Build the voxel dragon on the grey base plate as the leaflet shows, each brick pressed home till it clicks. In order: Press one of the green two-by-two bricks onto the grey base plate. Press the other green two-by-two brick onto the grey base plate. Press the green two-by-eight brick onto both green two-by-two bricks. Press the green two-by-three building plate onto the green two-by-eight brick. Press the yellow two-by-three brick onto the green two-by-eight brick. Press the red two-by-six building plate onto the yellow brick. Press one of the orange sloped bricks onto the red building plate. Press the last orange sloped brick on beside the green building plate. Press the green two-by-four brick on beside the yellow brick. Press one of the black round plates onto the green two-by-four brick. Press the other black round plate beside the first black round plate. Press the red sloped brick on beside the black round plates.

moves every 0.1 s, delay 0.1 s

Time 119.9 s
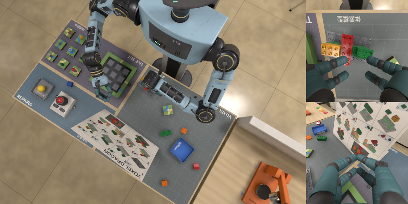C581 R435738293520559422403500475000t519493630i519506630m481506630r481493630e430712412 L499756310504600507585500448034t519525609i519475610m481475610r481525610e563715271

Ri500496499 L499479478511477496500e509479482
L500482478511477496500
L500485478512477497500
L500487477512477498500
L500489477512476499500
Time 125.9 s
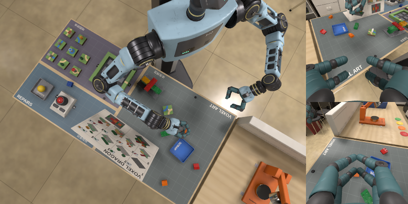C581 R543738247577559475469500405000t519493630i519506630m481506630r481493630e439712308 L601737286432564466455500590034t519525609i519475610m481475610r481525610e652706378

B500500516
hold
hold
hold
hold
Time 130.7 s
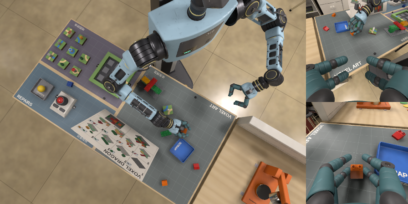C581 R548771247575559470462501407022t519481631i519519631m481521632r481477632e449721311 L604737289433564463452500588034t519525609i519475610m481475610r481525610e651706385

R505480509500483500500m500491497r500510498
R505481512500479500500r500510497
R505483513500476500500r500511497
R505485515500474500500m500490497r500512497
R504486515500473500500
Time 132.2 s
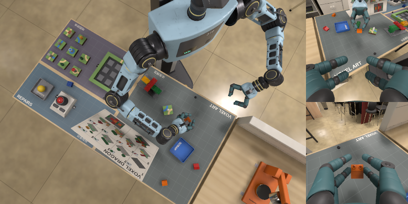C581 R551756265568559543553500415022t519481631i519519631m481522632r481479632e455714290 L604737289433565463452500588034t519525609i519475610m481475610r481525610e651706385

R493495521500474501500
R491495520500474501500m500484495
R490496521500474500500r500517494
R489497521500473500500
R487497522500473500500m500483494
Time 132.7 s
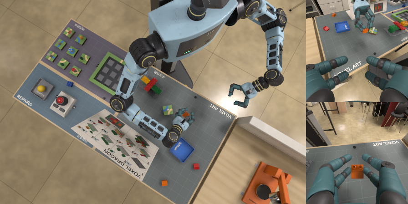C581 R547754273549559564580500439022t519481631i519519631m481522632r481479631e461715285 L604737289433565463452500588034t519525609i519475610m481475610r481525610e651706385

R486497523500473500500
R484497524500474501500m500482494r500518494
R483497524500474501500
R481497525500474500500m500481493e506493490
R480497525500473500500r500519493e504488486
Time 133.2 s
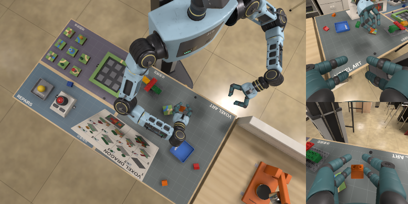C581 R541754282523559577596500472022t519481631i519519631m481522632r481479631e465715282 L604737289433564463452500588034t519525609i519475610m481475610r481525610e651706385

R478498526500473500500m500480493e501483483
R476498526500474500500e500482483
R474498527500474500500e498481484
R471497528500474500500m500479493r500520493e498484488
R468497529501474500500e497484489
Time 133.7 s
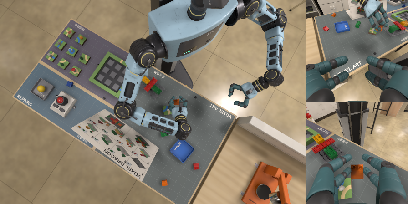C581 R532753292494560580600500508022t519481631i519519631m481521631r481479631e465709276 L604737289433564463452500588034t519525609i519475610m481475610r481525610e651706385

R465496530501474500500m500478492e496483490
R462497531501474501500r500521492e494483491
R460496532500474501500e493484493
R457497533500474500500m500478492e492486495
R454497534501474500500m500477491r500522492e491487497
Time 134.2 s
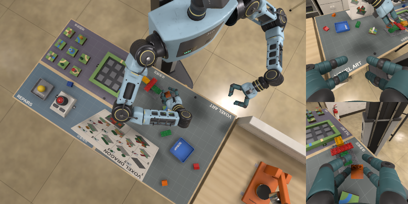C581 R518752304466559573590500543022t519481631i519519631m481521632r481479631e463702273 L604737289433564463452500588034t519525609i519475610m481475610r481525610e651706385

R452499533501475500500e490488498
R453502532501477501500r500522491e490492501
R461507526501481501500m500476491r500523491
R470511520501486500500
R482510512500492500500m500476490
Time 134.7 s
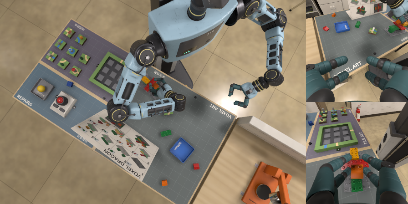C581 R500752316444559558572500570022t519481631i519519631m481521632r481479631e458698272 L604737289433564463452500588034t519525609i519475610m481475610r481525610e651706385

Rm500475490r500524491
hold
Rr500524490
Rr500525490
Rm500474489
R498501502
R496503504500499500500r500526489
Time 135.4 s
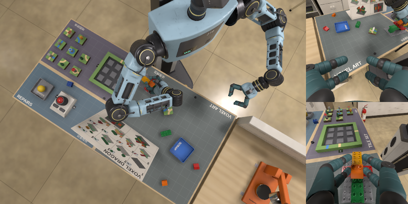C581 R495755319440559554566500575022t519481631i519519631m481521632r481479632e458698273 L604737289433564463452500588034t519525609i519475610m481475610r481525610e651706385

R495505505
R496507505m500473488
R497506503
R498505502r500527488
hold
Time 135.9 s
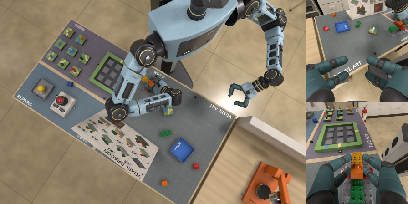C581 R494756320439559553566500575022t519481631i519519631m481521631r481479632e457699274 L604737289433564463452500588034t519525609i519475610m481475610r481525610e651706385

R499502501m500472488
Rr500528488
R500501501
Rm500471487
Rr500529487
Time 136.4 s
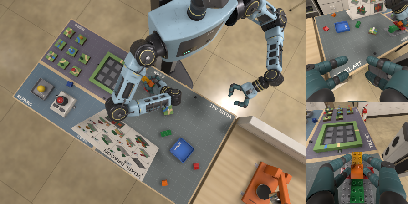C581 R494757320439559553566500575022t519481631i519519631m481521631r481479632e457699274 L604737289433564463452500588034t519525609i519475610m481475610r481525610e651706385

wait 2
R499503501
R499506501m500470486r500530486
R499509501
R499512501
R499511501m500470486r500531486
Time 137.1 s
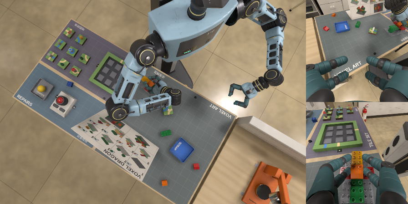C581 R494759320439559553566500575022t519481631i519519631m481520631r481479631e457700274 L604737289433564463452500588034t519525609i519475610m481475610r481525610e651706385

R499510501
Rm500470486
Rr500532485
R498505500m500470486
R498501500r500533485
R498500500
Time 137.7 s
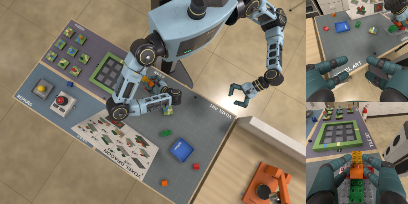C581 R494759320439559553566500575022t519481631i519519631m481520631r481479631e458700274 L604737289433564463452500588034t519525609i519475610m481475610r481525610e651706384

Rr500534484
Rm500469486
Rr500534484
hold
Rr500534484
Rt500488500i500512500m500480490r500523489
R498500502m500481490r500521489
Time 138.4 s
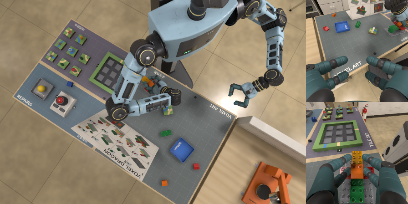C581 R494759320439559553566500575022t519481631i519519631m481521631r481479631e457700274 L604737289433564463452500588034t519525609i519475610m481475610r481525610e651706385

R498499502m500483491r500519490
R498499502m500484492r500517491
Rm500486494r500515493
Rm500487494r500513494
Rm500489495r500511495
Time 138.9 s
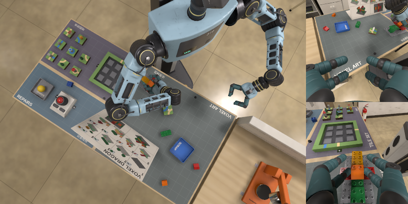C581 R493759321439559553566500575046t519469631i519531631m481522629r481480629e457700274 L604737288433564463452500588034t519525609i519475610m481475610r481525610e651706385

Rm500490496r500509496
Rm500491497r500508497
Rm500493498r500506498
Rm500495499r500504499
Rm500496500r500502500
Rm500498501r500501501
Rm500499501r500499501
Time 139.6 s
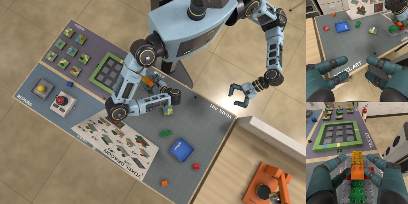C581 R493759321439559553566500575046t519469631i519531631m481523629r481478629e457700275 L604737289433564463452500588034t519525609i519475610m481475610r481525610e651706385

Rm500501501r500498501
Rm500502500r500497501
Rm500504500r500496501
Rm500506501r500494501
Rm500506501r500494501
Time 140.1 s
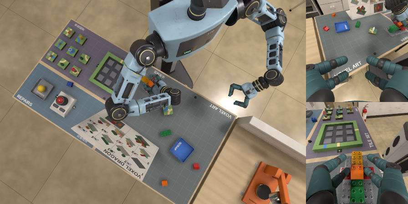C581 R493758321439559553566500575046t519469631i519531631m481525630r481474631e457700275 L604737289433564463452500588034t519525609i519475610m481475610r481525610e651706385

Rm500505501
hold
hold
R499501501
hold
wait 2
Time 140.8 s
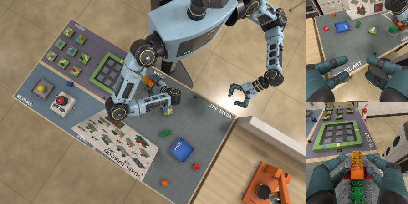C581 R493759321439559553566500575046t519469631i519531631m481531631r481469631e457700275 L604737289433564463452500588034t519525609i519475610m481475610r481525610e651706385

R504492497500504500500t500494500i500506500m500506500r500494500
R509486493500508500500
R515482486499514499500r500494500
R520484481499519499500
R524487477499523499500
R526490475499525499500
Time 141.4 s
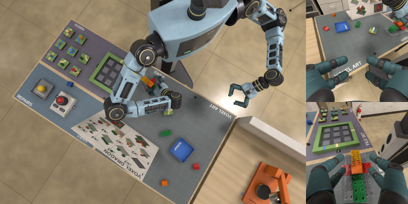C581 R497754317446559560574500567057t519463631i519536631m481536631r481464631e455697274 L604737289433564463452500588034t519525609i519475610m481475610r481525610e651706385

R526492473498525499500
R525493473498526499500
R524494472498526499500
R524495472499526499500
R524496471498526499500
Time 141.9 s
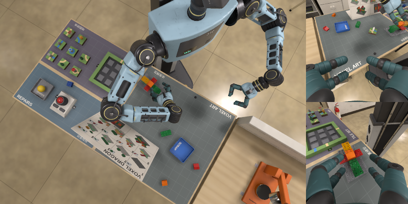C581 R508751307470561573593500537057t519463631i519537631m481536631r481463631e452693274 L604737288433564463452500588034t519525609i519475610m481475610r481525610e651706385

R523496471498526499500
R522496471498526500500
R521497471498526500500
R520497470498526500500
R520497470499526499500
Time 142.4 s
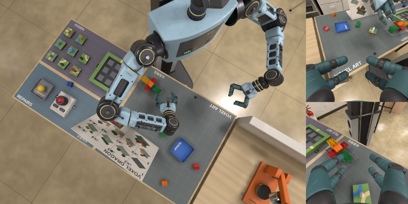C581 R518749295498563578600501502057t519463631i519537631m481536631r481463631e450690274 L604737288433564463452500588034t519525609i519475610m481475610r481525610e651706385

R519497469499526499500
R518498468499527500500
R517498468498527500500
R516498468498527500500e495492501
R515497467498526500500
